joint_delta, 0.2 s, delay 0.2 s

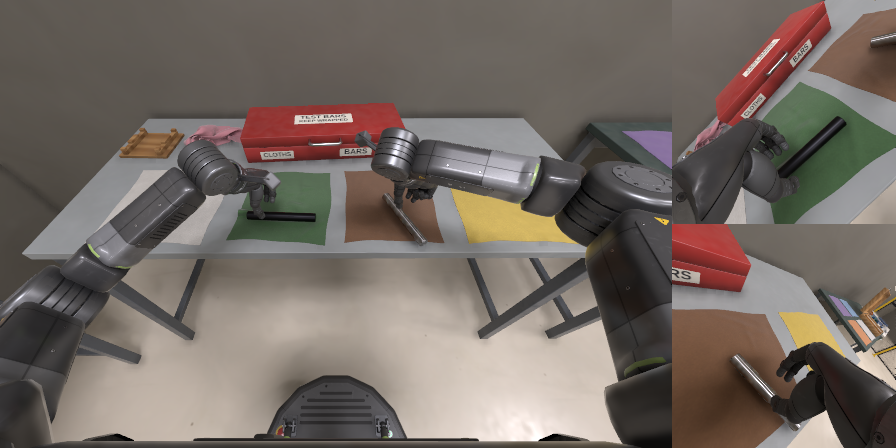R joints 85 30 -90 95 -131 103 -66, 538 -177 943, 2 -1 -100, 62 -78 2, 28, tips 15 26 124, 24 68 125, 6 68 125, -10 40 66, -22 39 60. L joints 51 40 -46 106 41 -81 35, 525 179 935, 0 0 -100, -98 21 0, 40, tips 15 -19 124, 21 -74 125, 4 -75 125, -12 -75 122, -27 -76 109. Torso joints 309. Base. Head 0 49. Camera 85 1 1396, 64 0 -77, 0 -100 0

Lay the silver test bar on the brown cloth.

R507466464429546513592511t500493500i500506500m500506500r500500500l501500499 L501501501501502498500501t499500500i500499500m500500500r500500500l500500500 T499 B500500500
